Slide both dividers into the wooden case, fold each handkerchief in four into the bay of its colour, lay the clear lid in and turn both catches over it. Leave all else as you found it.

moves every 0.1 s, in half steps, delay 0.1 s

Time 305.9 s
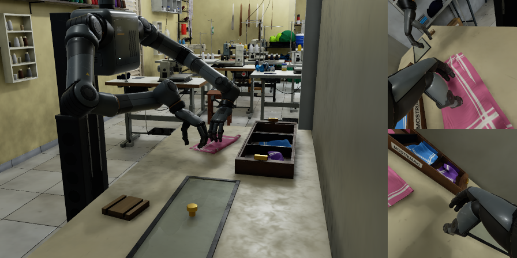C516 R498606583499600500595501468044t517516623i526577624m506577624r485578621e409550529 L527619650500600501548500588055t517489624i527418624m506417625r484418621e489534729

L499506498
R499500498
L500500500
hold
L499500498499502498500
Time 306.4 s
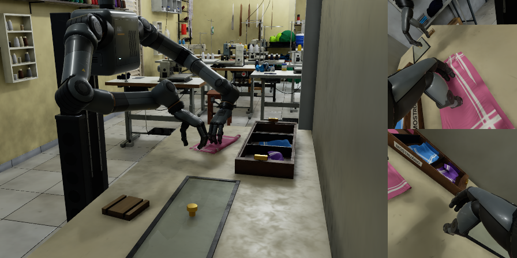C516 R498605581499600500596501471044t517516623i526577624m506577624r485578621e408548527 L527620650500600501548500588055t517489624i527418624m506417625r484418621e489534729

L499504496498506499500
L497508497498508501500
L498508499
L500506500
L500506500
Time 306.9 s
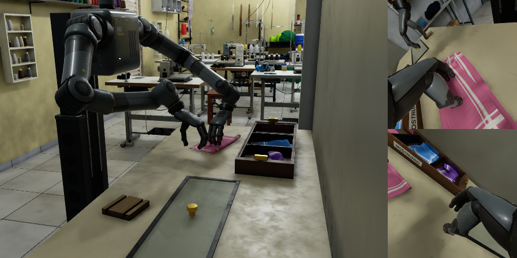C516 R498605581499600500596501470044t517516623i526577624m506577624r485578621e408549527 L527621649500600499552500586055t517489624i527418624m506417625r484418621e489535727

L500506500
L498508501
L498508501
L501508502
Li500499501
Lt500499500
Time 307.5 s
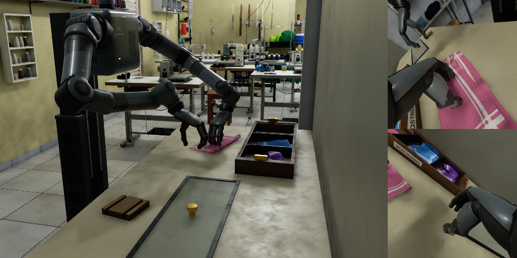C516 R498605581499600500596501470044t517516623i526577624m506577624r485578621e408549527 L527622649500600499552501586055t517489624i527418625m506417624r484418621e489536727

Li500498501
Li500498500
hold
Lt500497500i500501500m500502500r500502500
Lt500495500i500505500m500505500r500505500
hold
Lt500495500i500505500m500505500r500505500
L501506502t500495500i500505500m500505500r500505500
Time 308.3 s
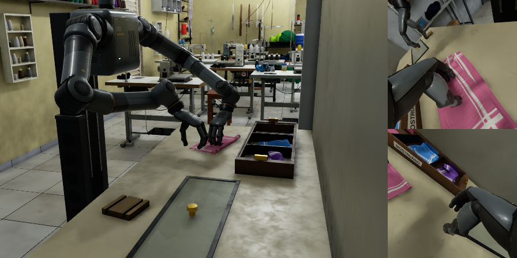C516 R497605581499600500596501470044t517516623i526577624m506577624r485578621e408549527 L527622649500600499552501586049t516486624i526421625m506421625r485423621e489536727

Li500505500m500505500r500505500
L501508502t500496500i499505500m500505500r501506500
Lt500496500i499506500m500505500r501506500
Lt500495500m500505500r501506500
Lt500495500i499506500m500505500r501506500
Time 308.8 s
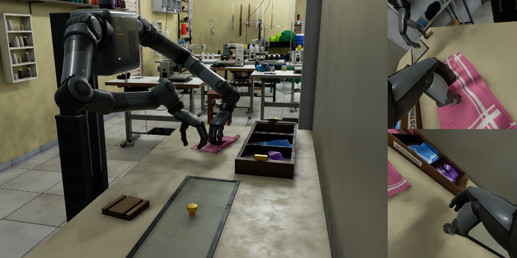C516 R497605581499600500596501470044t517516623i526577624m506577624r485578621e408549527 L527621649500600499552501586037t516481624i526426625m506430625r486433621e489536727

Lt501495500i499506500m500505500r501506500
L499508504500500500500t501494500i499507500m500505500r501506500
Lt500494500i499507500m500505500r501506500
Lt500494500i499507500m500505500r501506500
L501508502t500494500i499508500m500505500r501506499
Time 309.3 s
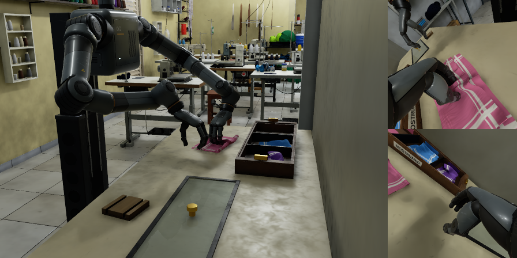C516 R498605581499600500596501470044t517516623i526577624m506577624r485578621e408549527 L527621649500600499552501586024t516476624i525434625m506436625r486441621e489536727

Lt500494500i499508499m500505500r501506499
L501508504501500502500t500493500i499509499m500505500r501506500
Lt500493499i499508499m500505500
L498506501t501493500i499506500m500505500r500505500
Lt501493500i499506500m500506500r500505500
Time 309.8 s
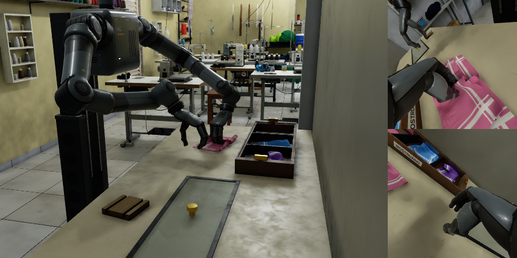C516 R498605581499600500596501470044t517516623i526577624m506577624r485578621e408549527 L527621649499600499552501586007t516468624i524445625m506444625r487449621e489536727

Lt501494500i499506500m500506500
L499508502t501498499i499507498m500506499
Lt501494499i500504499m500502499
L501508502t501486497i500506498m500503498
Lt502479494i499508497m500505498
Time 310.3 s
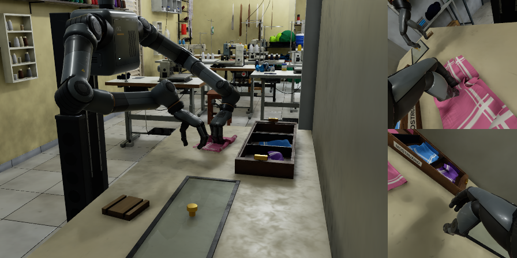C516 R498605581499600500596501470044t517516623i526577624m506577624r485578621e408549527 L527621649500600499552501586003t516467625i524449625m506448625r487452622e489536727

Lt503475491i499512495m500507497
Li499513495
hold
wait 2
L500492500500494500500
L498482501500486500500
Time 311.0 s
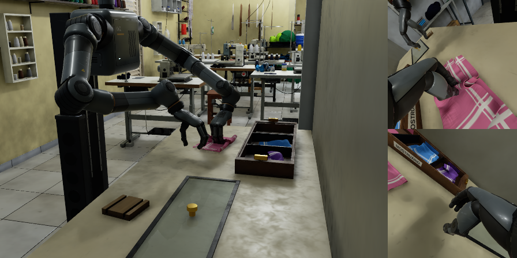C516 R498605581499600500596501470044t517516623i526577624m506577624r485578621e408549527 L527621650500600499550501586001t516466625i524449625m506448625r487452622e489535727

L500466500500476500500
L500454500500470500500
L498446501500470500500
L498446501500470500500
L502444499500468500500
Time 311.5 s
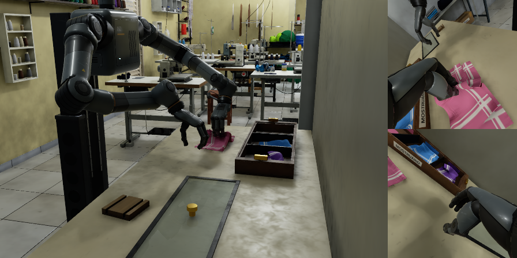C516 R498605581499600500596501470044t517516623i526577624m506577624r485578621e408549527 L527608650500600500526500596001t516466625i524449625m506448625r487452622e485528736

L500446500500468500500
L500446500500468500500
L500446500500468500500
L499450498500470500500
L499456498501474502500e493468517
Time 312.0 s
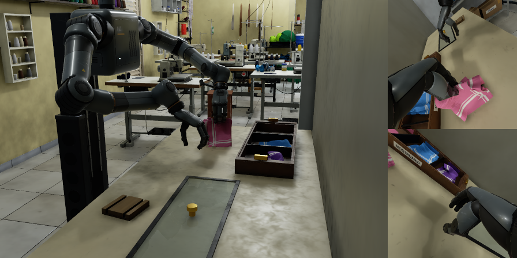C516 R498605581499600500596501470044t517516623i526577624m506577624r485578621e408549527 L527595650500600500499500600001t515466625i524449625m506448625r487452622e481520744

L500468500501482502500
L500480500500488500500
L500492500
hold
hold
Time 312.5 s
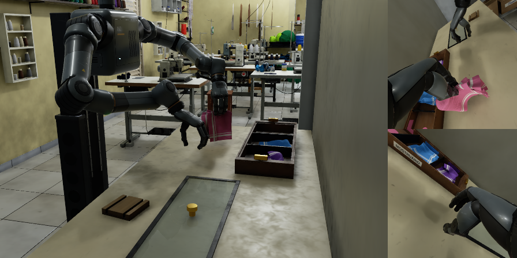C516 R498605581499600500596501470044t517516623i526577624m506577624r485578621e408549527 L527589649500600500487500599001t515466625i524449625m506448625r487452622e480516746

hold
hold
hold
hold
L506498507498494499500
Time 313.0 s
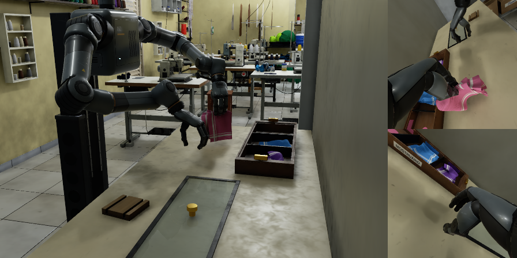C516 R498605581499600500596501470044t517516623i526577624m506577624r485578621e408549527 L527589649500600500487500599001t515466625i524449625m506448625r487452622e480516746

L515496516498486499500
L523496527497476497500
L529494533494470495500
L532492536494466495500
L532494538494464495500
